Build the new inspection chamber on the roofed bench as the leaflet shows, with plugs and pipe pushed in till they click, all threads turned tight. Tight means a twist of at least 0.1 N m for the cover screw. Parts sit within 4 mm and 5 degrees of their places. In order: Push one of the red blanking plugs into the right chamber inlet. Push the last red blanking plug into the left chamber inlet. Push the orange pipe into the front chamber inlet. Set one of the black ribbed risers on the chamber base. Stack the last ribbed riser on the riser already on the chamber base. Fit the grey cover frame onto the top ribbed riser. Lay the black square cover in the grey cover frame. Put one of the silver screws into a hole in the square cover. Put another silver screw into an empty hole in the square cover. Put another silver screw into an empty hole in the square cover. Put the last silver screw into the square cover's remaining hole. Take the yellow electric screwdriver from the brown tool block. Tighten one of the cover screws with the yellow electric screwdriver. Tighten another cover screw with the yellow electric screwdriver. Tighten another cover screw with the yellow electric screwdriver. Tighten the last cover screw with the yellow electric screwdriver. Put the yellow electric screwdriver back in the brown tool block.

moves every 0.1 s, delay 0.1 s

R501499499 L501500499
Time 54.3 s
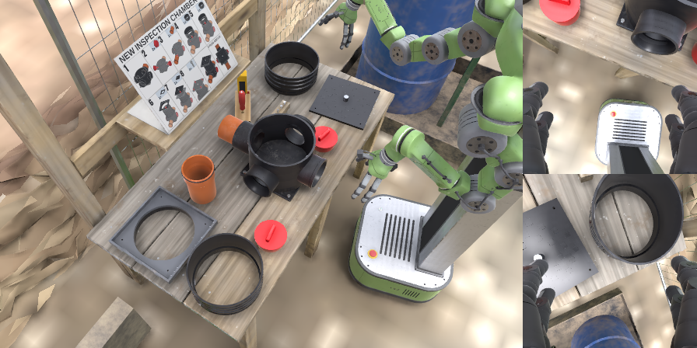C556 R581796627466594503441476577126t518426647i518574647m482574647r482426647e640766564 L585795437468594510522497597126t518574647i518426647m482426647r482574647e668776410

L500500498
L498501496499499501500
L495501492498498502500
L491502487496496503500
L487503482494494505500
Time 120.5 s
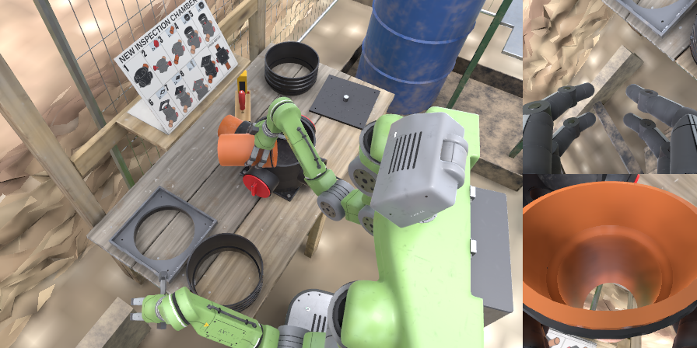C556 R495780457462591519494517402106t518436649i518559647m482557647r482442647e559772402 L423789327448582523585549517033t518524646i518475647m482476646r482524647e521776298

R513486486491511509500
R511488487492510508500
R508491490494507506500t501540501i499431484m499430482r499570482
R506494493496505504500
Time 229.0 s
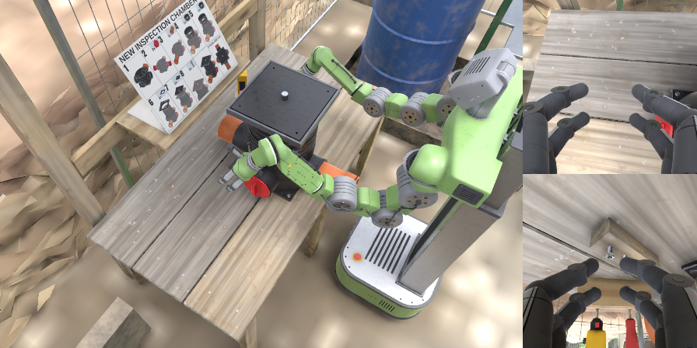C556 R530849585444582489520501402021t518481647i518518647m482518647r482482646e621813541 L475791437446582518545510589045t519530647i518469646m482469647r482531647e566790418

R497505498
R492512496
R490514495
R491512496
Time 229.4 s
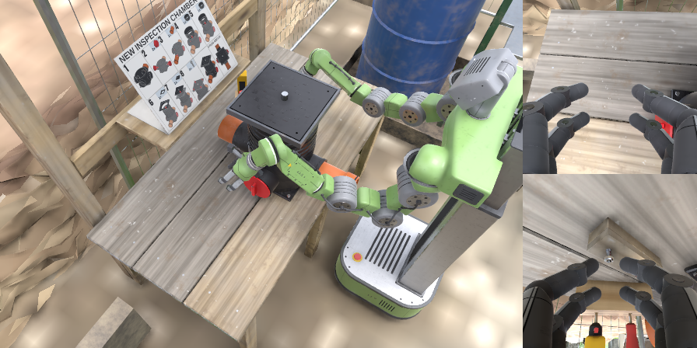C556 R527852584444582489520500402021t518481647i518518647m482518647r482482646e620813541 L475791437446582518545510589045t519530647i518469646m482469647r482531647e566790418

R496507498
hold
hold
hold
hold
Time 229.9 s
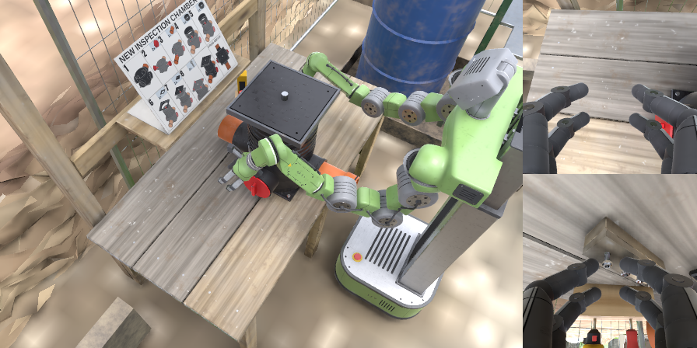C556 R526855583444582489520501402021t518481647i518518647m482518647r482482646e619813540 L475791437446582518545510589045t519530647i518469646m482469647r482531647e566790418

hold
hold
hold
R502500500
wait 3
R501499500t500505500i500495500m500495500r500504501
hold
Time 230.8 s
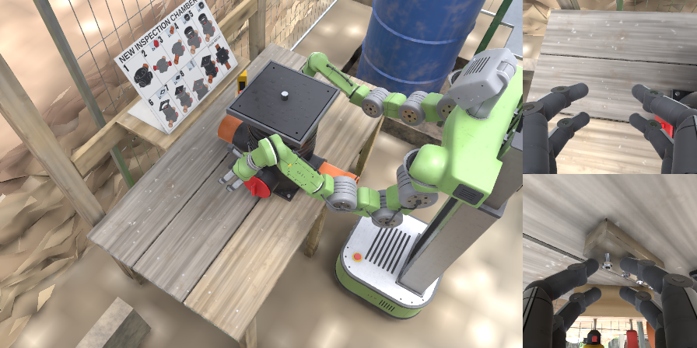C556 R526855584444582489520501402021t518481647i518518647m482518647r482482646e619813540 L475791437446582518545510589045t519530647i518469646m482469647r482531647e566790418

Rt500505500i500494500m500495500r500505500
Rt500505500i500495500m500495500r500506500
Rt500501499i500498499m500498499r500503499
Rt500502499i500498499m500498499r500502499
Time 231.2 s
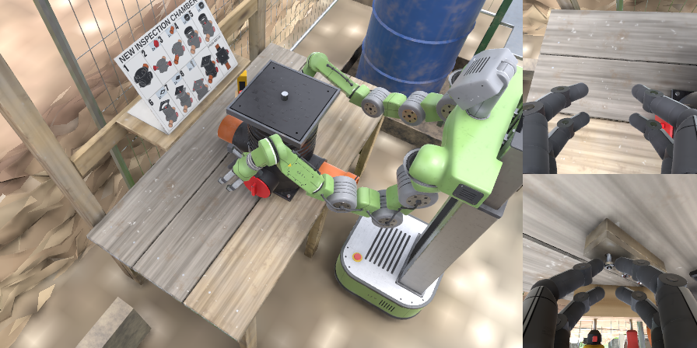C556 R526855584444582489520501402010t518487647i518513647m482513647r482487647e619813540 L475791437446582518545510589045t519530647i518469646m482469647r482531647e566790418

Ri500497499m500498499r500502499
Rr500501500
hold
hold
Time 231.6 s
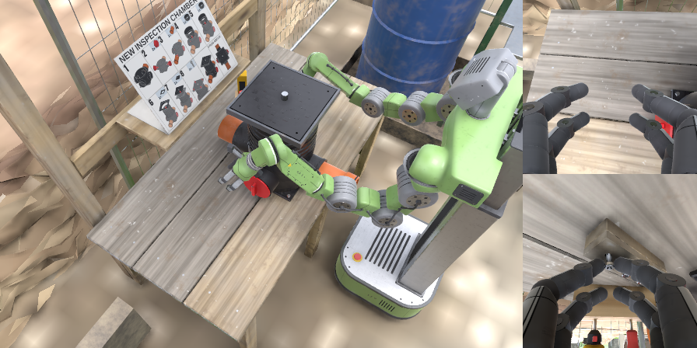C556 R526855584444582489520501402008t518488646i518512647m482511646r482490646e619813540 L475791437446582518545510589045t519530647i518469646m482469647r482531647e566790418

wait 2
R501496500
R501491500
R501487500
R501487499
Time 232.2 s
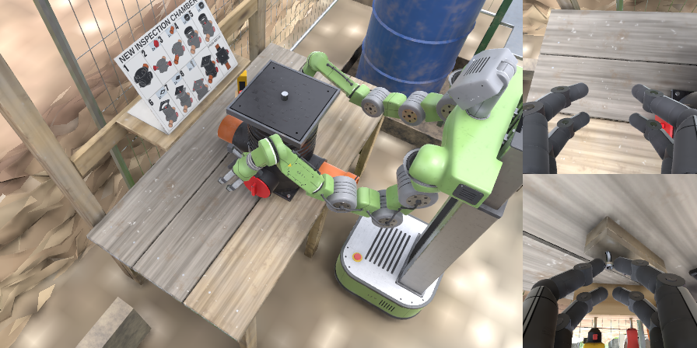C556 R526854584444582489520501402008t518488646i518512647m482510646r482490646e619813541 L475791437446582518545510589045t519530647i518469646m482469647r482531647e566790418

R501490499
hold
hold
hold
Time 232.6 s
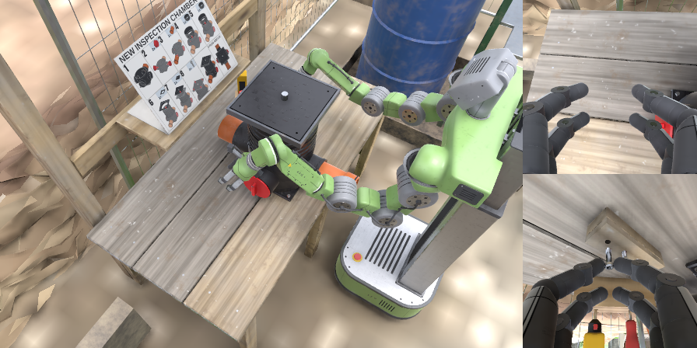C556 R526850584444582489520501402008t518488646i518512647m482510646r482490646e619812541 L475791437446582518545510589045t519530647i518469646m482469647r482531647e566790418

R501488499500502500500
R501476498500504500500
R501463496500505500500
R501455495499507500500
